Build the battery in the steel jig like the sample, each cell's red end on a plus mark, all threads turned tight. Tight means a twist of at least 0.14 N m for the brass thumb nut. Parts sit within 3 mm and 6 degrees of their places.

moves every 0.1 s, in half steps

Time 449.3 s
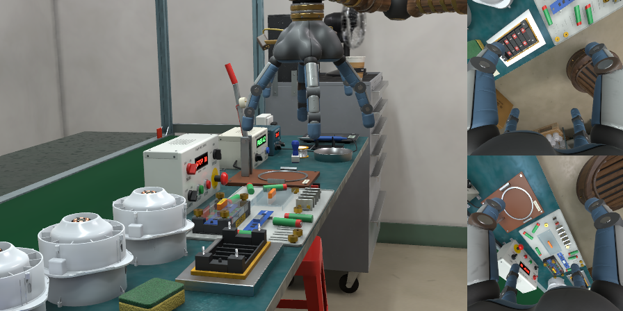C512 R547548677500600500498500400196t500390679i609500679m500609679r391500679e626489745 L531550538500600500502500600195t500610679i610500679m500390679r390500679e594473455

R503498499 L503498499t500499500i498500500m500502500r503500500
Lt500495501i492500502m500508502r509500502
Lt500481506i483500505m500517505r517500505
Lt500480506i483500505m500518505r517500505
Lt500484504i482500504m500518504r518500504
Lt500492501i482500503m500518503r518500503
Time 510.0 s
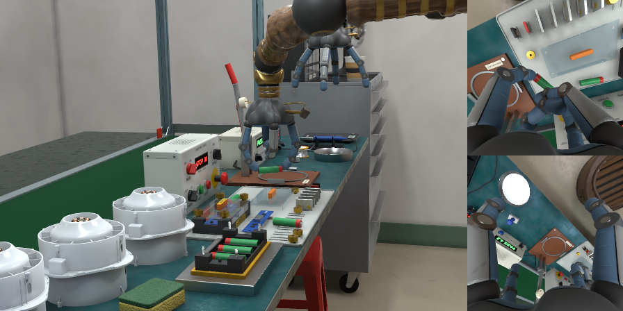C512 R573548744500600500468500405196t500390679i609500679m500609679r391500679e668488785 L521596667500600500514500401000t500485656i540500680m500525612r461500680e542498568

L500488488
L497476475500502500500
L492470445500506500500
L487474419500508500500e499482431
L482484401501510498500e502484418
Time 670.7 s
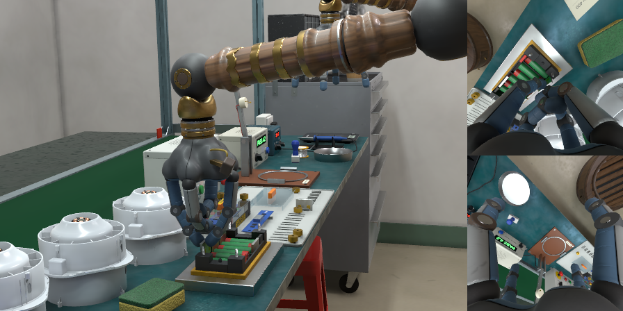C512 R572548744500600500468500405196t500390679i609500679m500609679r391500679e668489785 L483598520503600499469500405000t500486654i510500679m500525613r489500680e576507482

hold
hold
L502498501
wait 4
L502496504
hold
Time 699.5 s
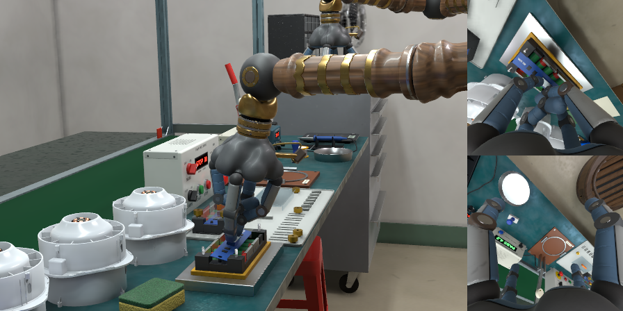C512 R573548744500600500468500405196t500390679i609500679m500609679r391500679e668489785 L496597528482598506594519471000t500486654i517500681m500525613r484500681e597520469

L491502504491500473500
L491502504492500479500
L496500502496500488500
L502498504
L504498500e492494505
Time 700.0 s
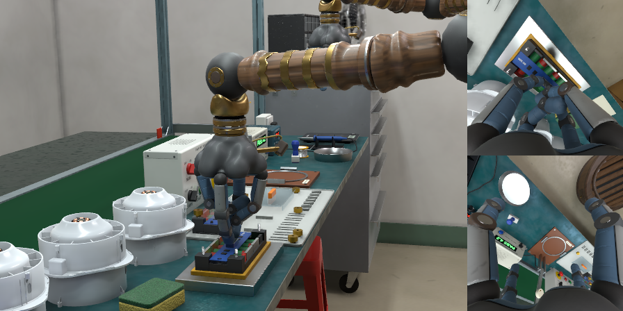C512 R572548744500600500468500405196t500390679i609500679m500609679r391500679e668489785 L494598529499600501596502471000t500486654i517500682m500525613r484500681e586516476

L502500497
L501504498
L502506501
L502504501
L502504501
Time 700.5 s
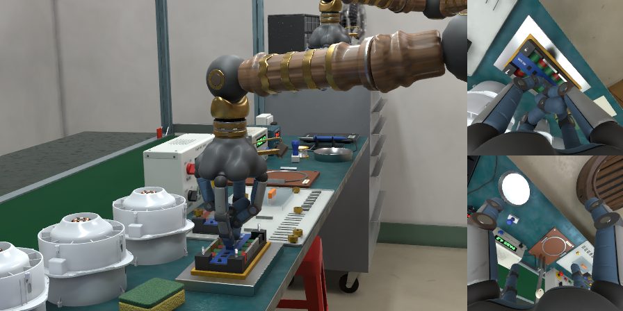C512 R573548744500600500468500405196t500390679i609500679m500609679r391500679e668489785 L494599529498600501596502471000t500486654i517500682m500525613r484500681e586516476

hold
hold
hold
Li507500500r493500500
hold
hold
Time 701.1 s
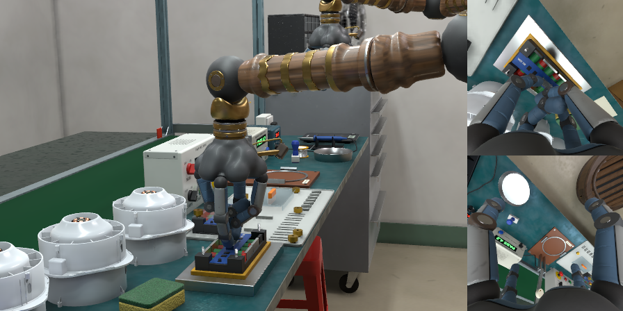C512 R572548744500600500468500405196t500390679i609500679m500609679r391500679e668489785 L494600529498600501596502471000t500486654i521500681m500525613r479500680e586516476

Li511500503r492500501
Li505500502r496500501
Li501500500r498500500
Li499500498r499500499
Li501500498r499500498
hold
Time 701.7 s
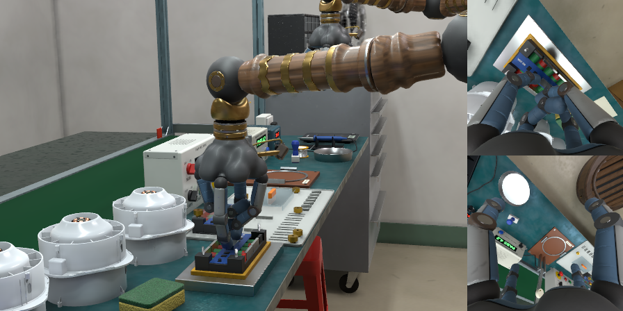C512 R573548744500600500468500405196t500390679i609500679m500609679r391500679e668489785 L494600529498600501596502471000t500486654i527500681m500525613r474500680e586516476

Li501500498
Lr499500500
hold
L503496499t500511512i494500500m500490533r506500500
L503484499t500534524i499500500m500451565r501500500
L502470504t500530520r500500499
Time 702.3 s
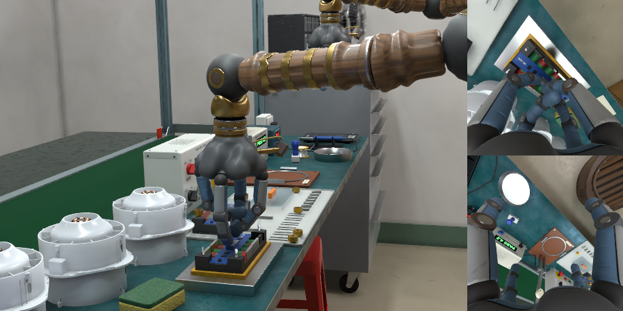C512 R572548744500600500468500405196t500390679i609500679m500609679r391500679e668489785 L494598529498600501596502471000t500510674i524500679m500510652r476500679e586516476

L506458520500498500500t500522510m500463542
L512452541500496500500t500513504m500477514
L518466568500490500500t500507501e475488517
L523488590500482500500e465500530
L525498599501480498500e463512536
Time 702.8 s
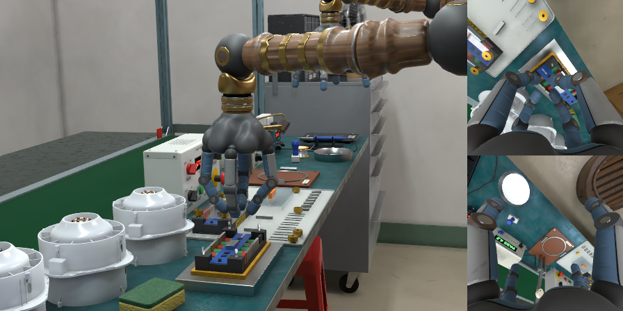C512 R573548744500600500468500405196t500390679i609500679m500609679r391500679e668489785 L498590546498600501598502481031t500526679i526500679m500475679r474500679e582513479

L525500599501482498500e460512541
L525498599500482500500
L525498599500480500500
L524498598501480498500e457514553
L525500599501482498500e458512556
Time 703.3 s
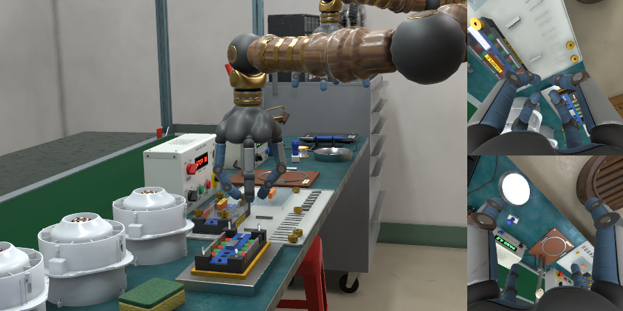C512 R573548744500600500468500405196t500390679i609500679m500609679r391500679e668489785 L505590574499600500600501499031t500526679i526500679m500475679r474500679e571516490

L525500599500482500500e459512557
L525498599500482500500
L524496598501482498500
L525498596503480499500e464518567
L525500596502480501500e465512570
